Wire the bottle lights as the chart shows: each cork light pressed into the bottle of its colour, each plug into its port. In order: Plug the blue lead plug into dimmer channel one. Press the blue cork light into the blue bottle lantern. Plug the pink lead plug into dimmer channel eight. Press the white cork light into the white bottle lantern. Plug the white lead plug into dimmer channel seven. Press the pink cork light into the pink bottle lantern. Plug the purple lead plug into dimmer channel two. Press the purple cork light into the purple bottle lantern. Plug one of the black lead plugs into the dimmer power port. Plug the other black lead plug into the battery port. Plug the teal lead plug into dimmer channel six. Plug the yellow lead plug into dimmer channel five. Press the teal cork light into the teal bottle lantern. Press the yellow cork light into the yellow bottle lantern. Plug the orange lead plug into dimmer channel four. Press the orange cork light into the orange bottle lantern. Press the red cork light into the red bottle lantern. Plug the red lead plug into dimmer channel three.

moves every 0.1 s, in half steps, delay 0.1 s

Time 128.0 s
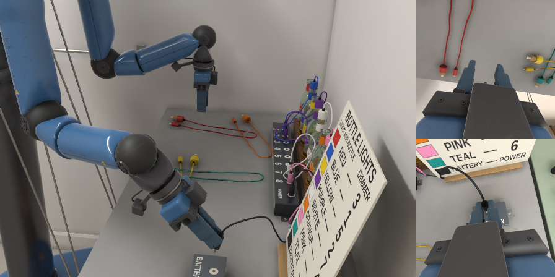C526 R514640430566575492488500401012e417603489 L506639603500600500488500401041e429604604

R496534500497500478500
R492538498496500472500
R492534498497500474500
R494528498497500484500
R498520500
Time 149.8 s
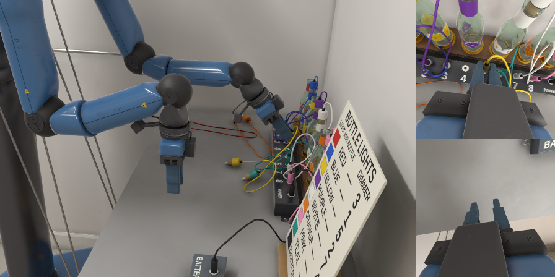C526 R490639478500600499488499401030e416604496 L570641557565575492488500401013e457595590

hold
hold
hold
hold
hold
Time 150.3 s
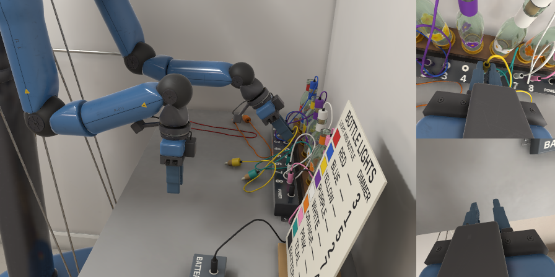C526 R490639478500600499488499401030e416604496 L570641557565575492488500401013e457595590

hold
hold
hold
hold
hold
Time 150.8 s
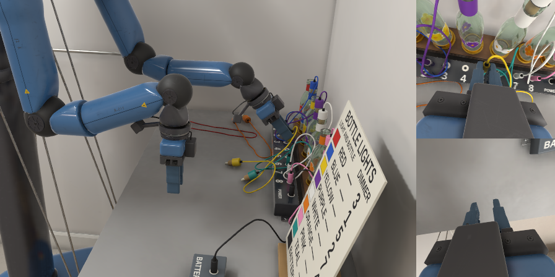C526 R490639478500600499488499401030e416604496 L570641557565575492488500401013e457595590

hold
hold
hold
hold
hold
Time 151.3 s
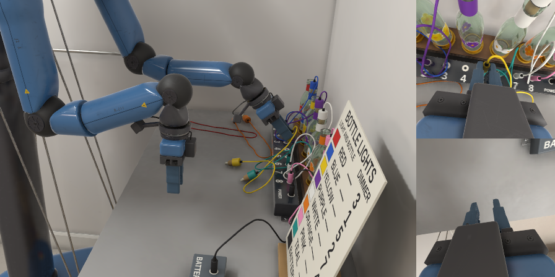C526 R490639478500600499488499401030e416604496 L570641557565575492488500401013e457595590

hold
hold
hold
hold
hold
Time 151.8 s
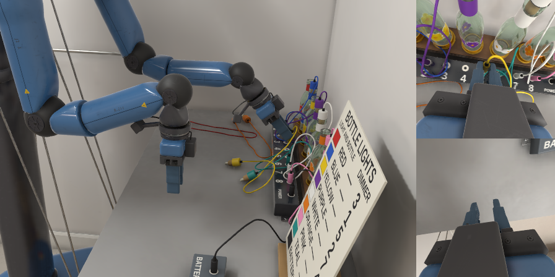C526 R490639478500600499488499401030e416604496 L570641557565575492488500401013e457595590

hold
hold
hold
hold
hold
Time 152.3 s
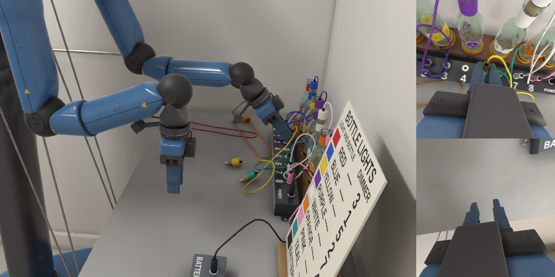C526 R490639478500600499488499401030e416604496 L570641557565575492488500401013e457595590

hold
hold
hold
hold
hold
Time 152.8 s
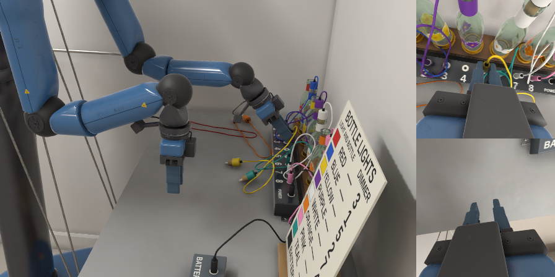C526 R490639478500600499488499401030e416604496 L570641557565575492488500401013e457595590

hold
hold
hold
hold
hold
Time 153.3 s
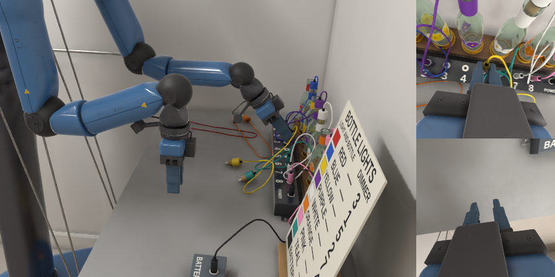C526 R490639478500600499488499401030e416604496 L570641557565575492488500401013e457595590

hold
hold
hold
hold
hold
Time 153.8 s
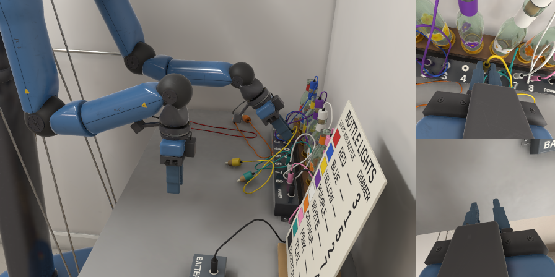C526 R490639478500600499488499401030e416604496 L570641557565575492488500401013e457595590

hold
hold
hold
hold
hold
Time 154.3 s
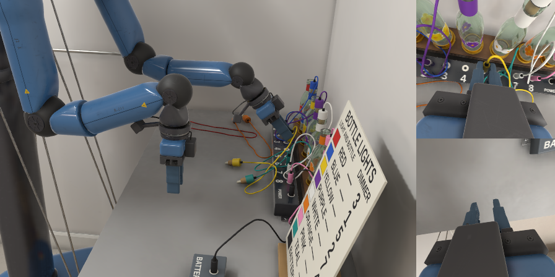C526 R490639478500600499488499401030e416604496 L570641557565575492488500401013e457595590

hold
hold
hold
hold
L502508500500500492500
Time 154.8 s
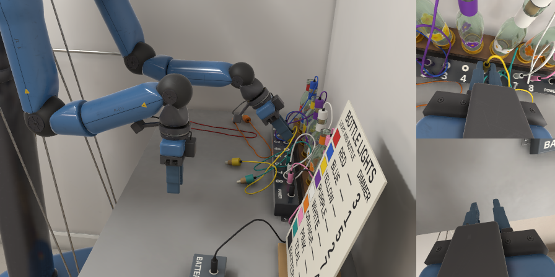C526 R490639478500600499488499401030e416604496 L570641557565575492488500401013e457595590

L504518502497500482500
L504526502497498478500
L504526502497498476500
L504524502497500478500
L504522502499500482500
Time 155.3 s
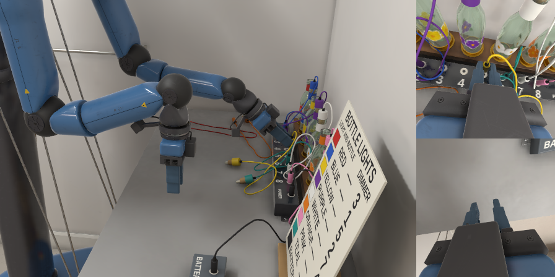C526 R490639478500600499488499401030e416604496 L572648557578562491489500401013e453597592

L500520500499500490500
L492518498
L480510493
L469504490
L480498493
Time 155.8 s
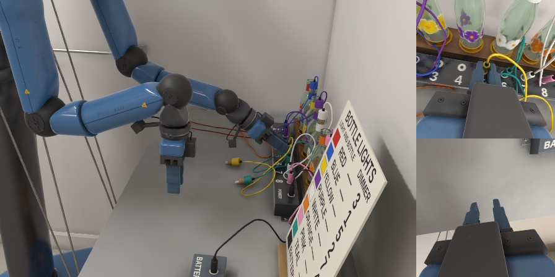C526 R491639478500600499488499401030e416604496 L568652556581558491489500401013e449599592

hold
L512498503
L523498509
L516500507
L504504502
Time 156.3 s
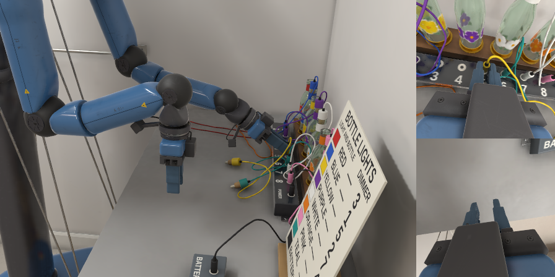C526 R491639478500600499488499401030e416604496 L570652557581558491489500401013e451598592

L500506500
L498510500
L498510500
L498512502500500502500
hold
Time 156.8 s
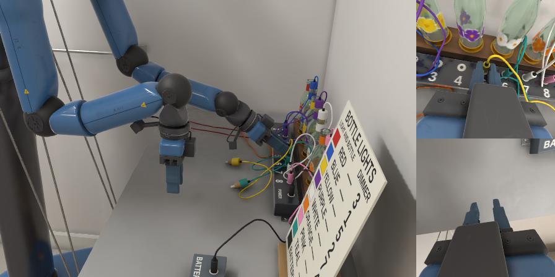C526 R490639478500600499488499401030e416604496 L570653557581557490488500401013e452598592

hold
hold
hold
hold
L496516502502500504500
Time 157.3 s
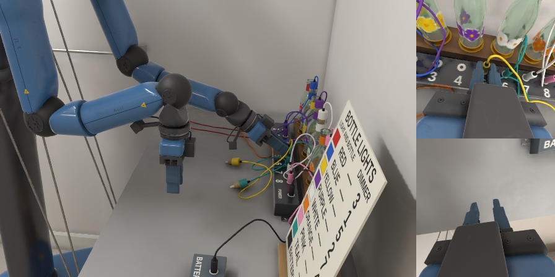C526 R490639478500600499488499401030e416604496 L570653557581557490488500401013e451598592

L496522502
L494526502500500506500
L494532502
hold
L496522502
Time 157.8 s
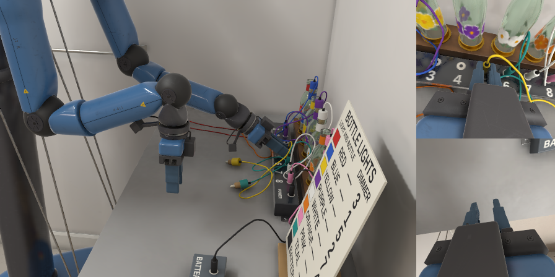C526 R490639478501600499488499401030e416604496 L570655557582557490488500401013e452597591

L498510502500500504500
L500498502500500502500
L502496500500500500500
hold
hold
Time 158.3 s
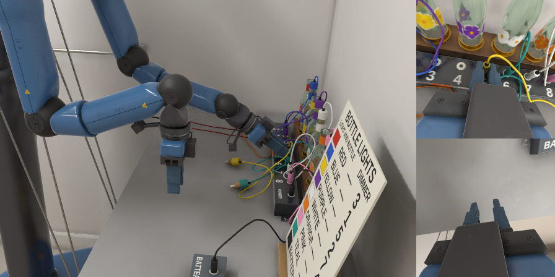C526 R490639478500600499488499401030e416604496 L570655557581558490488500401013e452598592

hold
hold
L500500500500500500500
hold
hold
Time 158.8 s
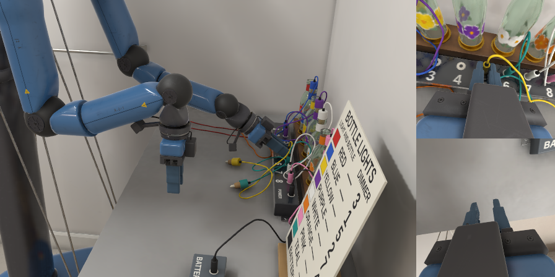C526 R490639478500600499488499401030e416604496 L570655557581558490488500401013e452597592

hold
R521502517502498500516 L500500500500500500518
R542502536
R557502551500496500500
R565504561500494500500
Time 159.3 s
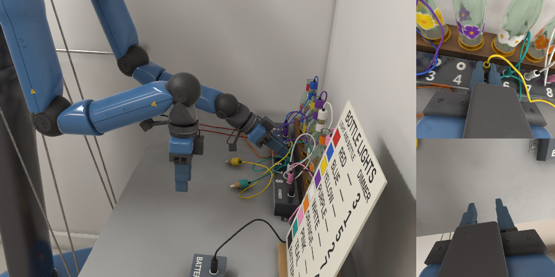C526 R498640485500600500490500401046e422603495 L570655557581558490488500401013e452597592

R569506562500494500500
R569506562500494500500 L496498500
R569508562500494500500 L476482503
R569512560502494500500 L450464507
R569514560502494498500 L426452508502500508500
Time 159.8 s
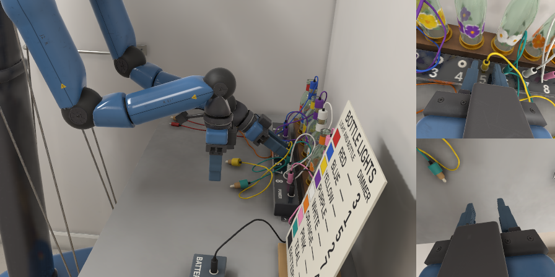C526 R518643502499600500495500400046e440598499 L565651557581558490488500401031e445600594

R567516562500494498500 L412448511503500516500
R567520560500494498500 L407450515503500524500
R567522558502494498500 L407458521504500532500
R565522555 L416470533504500536500
R559520549500496500500 L424482546504500538500
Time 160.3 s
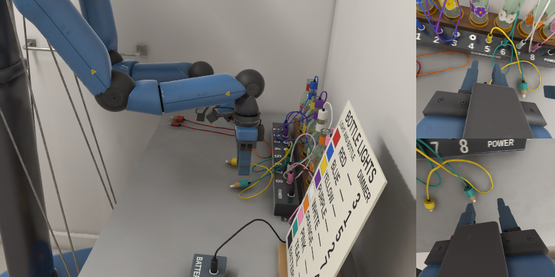C526 R536648518500600500500500400046e458588506 L540639563565576492488500401031e430603600

R546516540500496500500 L433494560504500538500
R534510528 L436502570504500538500
R517504515502498498500 L438504575506500538500
R504500504 L440504575506500538500
L440504575504500538500
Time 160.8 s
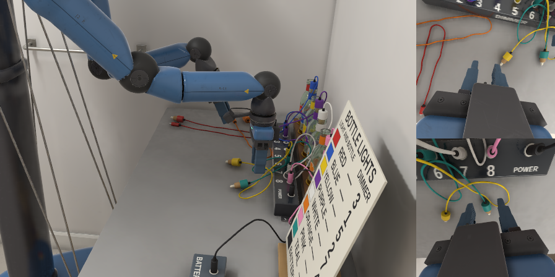C526 R544651525500600500503500400046e467581509 L523639582535594495487500401031e427604603

L440504575504500538500
L444504571506500536500
L449504565506500534500
L459502552504500528500
L470500538503500520500
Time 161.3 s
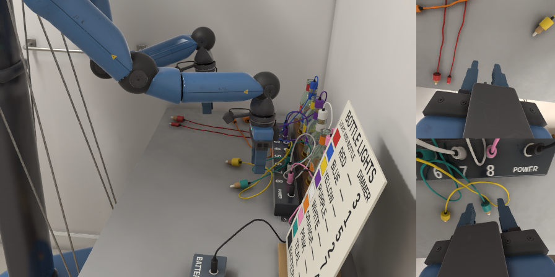C526 R544651525500600500503500400046e466581509 L508639599505600499487499401031e429604604

L485500521
L496500506502498504500
hold
L500500500
R498504502500500500491
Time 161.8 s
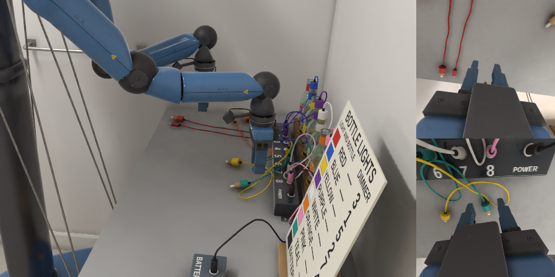C526 R544651525500600500503500400046e466581509 L506639602500600500488500401031e430604604

R488526503500494498500
R474548503500490496500
R470560504500490496500
R476562503500490498500
R484548501
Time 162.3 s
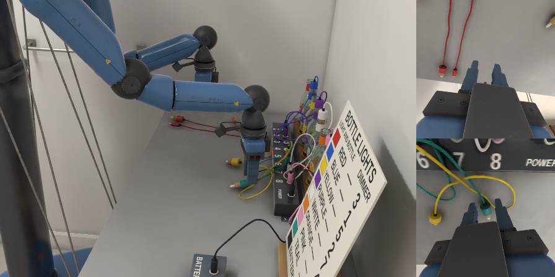C526 R538664526502600500511500401037e462585509 L506639602500600500488500401031e430604604

R492528500
R498512500
hold
hold
hold
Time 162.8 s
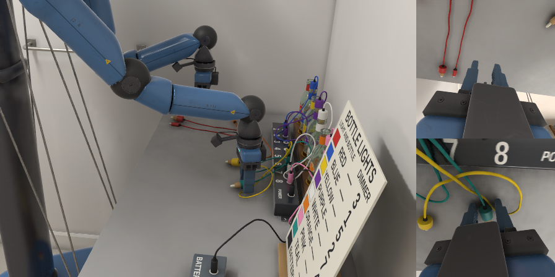C526 R538667526502600500511500401037e462585510 L506639602500600500488500401031e430604604

R500502500500500502463
hold
hold
hold
hold
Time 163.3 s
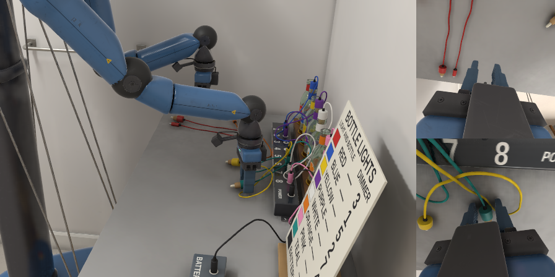C526 R538667526501600500511500401025e463584510 L506640602500600500488500401031e430604604

hold
hold
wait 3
R498474500502504494500
R496442498501508490500
R492418492501510488500
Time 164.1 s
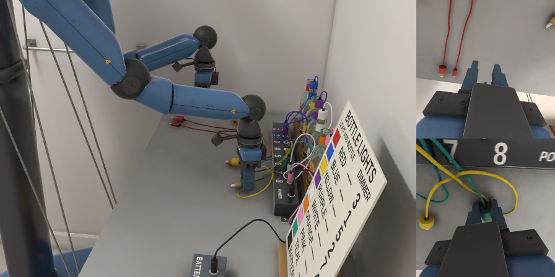C526 R537664526504600500509500400023e457588509 L506640602500600500488500401031e430604604

R493402488501512486500
R501398482499514484500
R511402473499514482500
R526410461499514478500
R539416448499516478500
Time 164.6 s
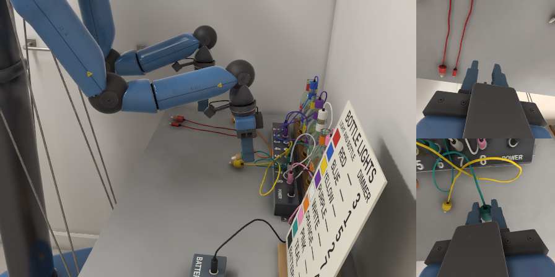C526 R538638521520598499498500400023e449593505 L506639602500600500488500401031e430604604

R549426437499516478500
R556436433497514476500
R560442431497514476500
R562444429497514476500
R562446429495514476500
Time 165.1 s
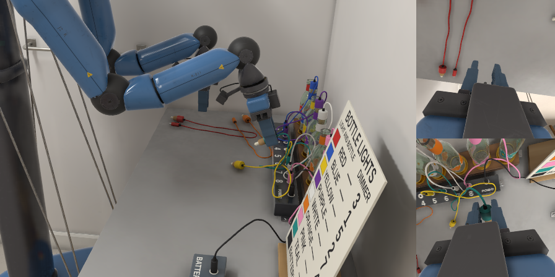C526 R553619503540591493483500401023e454591500 L506640602500600500488500401031e430604604

R564450430495514476500
R571458434495512476500
R577470440493510478500
R579486450493508480500
R578500462495504482500
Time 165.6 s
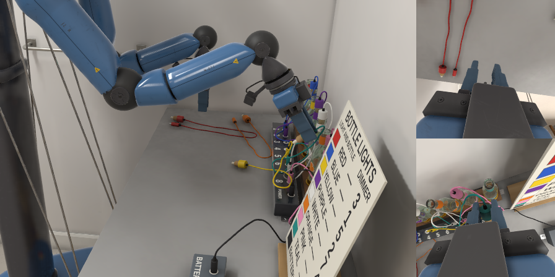C526 R573608484557580483472499404023e464584496 L506639602500600500488500401031e430604604

R563510477497500486500
R545510488497500490500
R524506495
hold
hold
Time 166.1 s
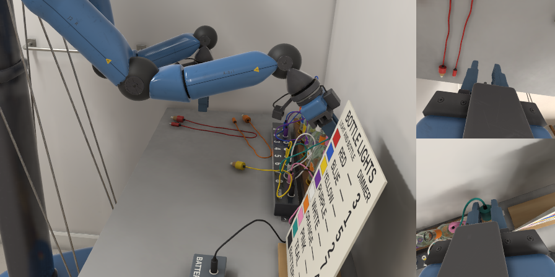C526 R586610479564575480471500404023e469579495 L506640602500600500488500401031e430604604

hold
hold
hold
hold
R500500500497500488500
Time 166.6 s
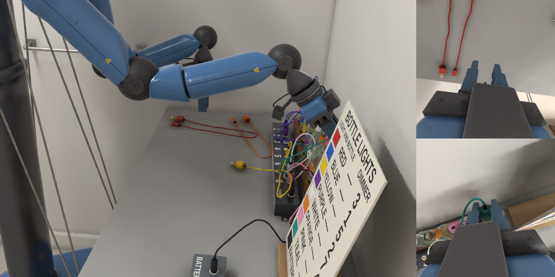C526 R585610479564574481471500404023e469579495 L506640602500600500488500401031e430604604

R500498500495500476500
R498498500493500472500
R498496498490500468500
R498496500490500466500
R498496502490500468500
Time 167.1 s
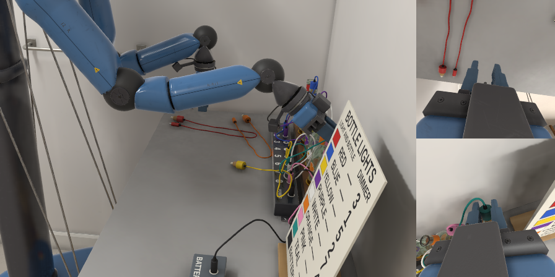C526 R585610479581554476471500404023e458588496 L506639602500600500488500401031e430604604

R498496500490500468500
R498494500490500466500
R496494500490500468500
R494496500490500470500
R496496500493500472500
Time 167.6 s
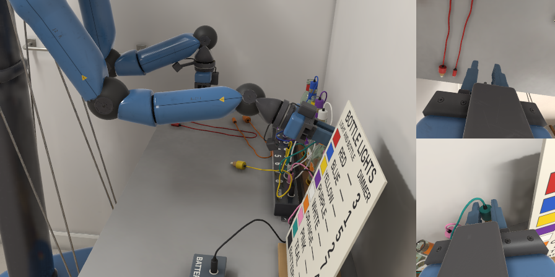C526 R585609479593525472471500404023e450593497 L506640602500600500488500401031e430604604

R496498502493500476500
R498506502495500486500
R498514500
R500514500
R500514500
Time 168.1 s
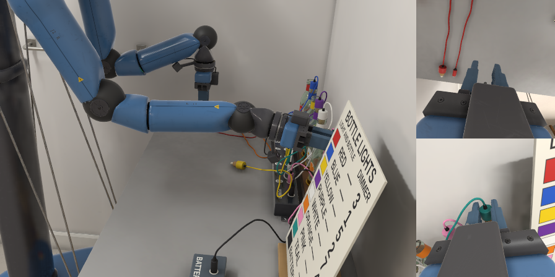C526 R584611480595514472471500404023e449594497 L506640602500600500488500401031e430604604

R500512500
R498514498
R498516498
R500518498502500502500
hold
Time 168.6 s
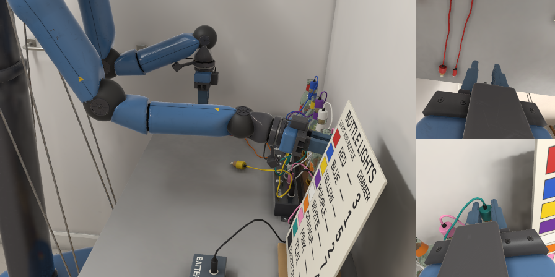C526 R584614480595513472472500404023e449594497 L506639602500600500488500401031e430604604

hold
hold
R498514500500500504500
R496522500
R496530500
R496536500
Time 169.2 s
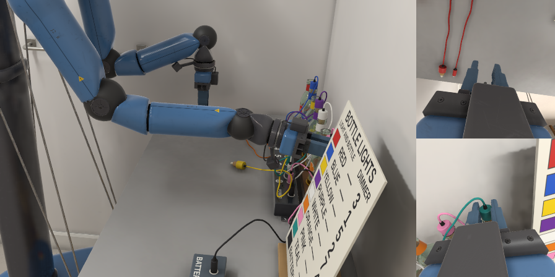C526 R584614480595513472472500404023e450593497 L506639602500600500488500401031e430604604

R496538500
R496528500
R496524500502502506500
R498522500
R500510500500500504500
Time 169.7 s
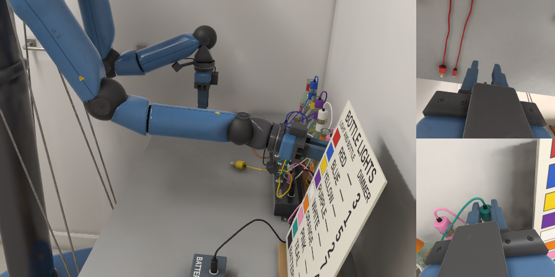C526 R584617480595513472471500404023e450593497 L506639602500600500488500401031e430604604

R502498500500500500500
R502496500
hold
hold
R502496500500500500518 L498476500499500490516
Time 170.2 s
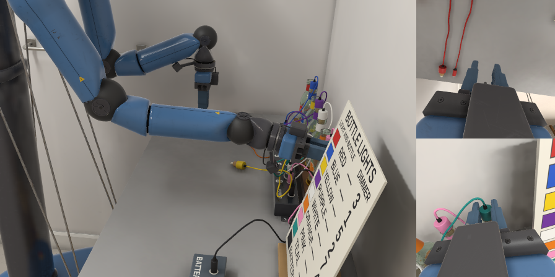C526 R584617480595513472471500404023e450593497 L506639602500600500488500401031e430604604

L498452500497502482500
L498438502497502478500
L498434502497500476500
L496442500497500480500
R494498502 L498454500499500486500
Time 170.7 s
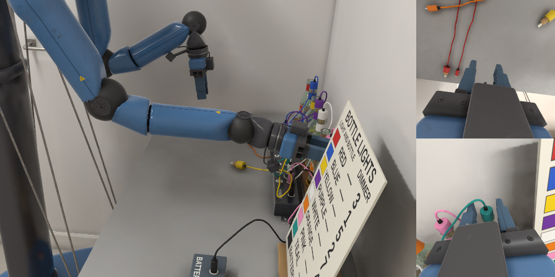C526 R584616480595513472471500404041e450593497 L506625602518598497487500401047e424604605

R476494507 L498474500500500492500
R455490512500500502500
R435490518502500508500
R423492522503500514500
R411498523505500522500
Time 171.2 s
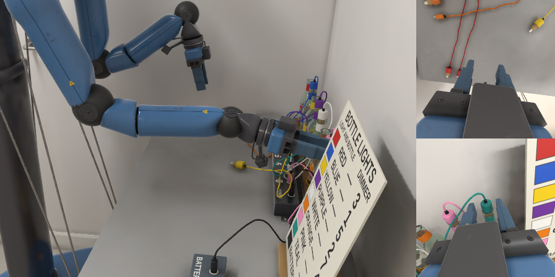C526 R573614483594518472471500404041e436599498 L505621602523597497487500401047e423604605

R401506519510500532500
R395512514512498539500
R390514502512496543500
R389514492510494546500
R389512484511492547500
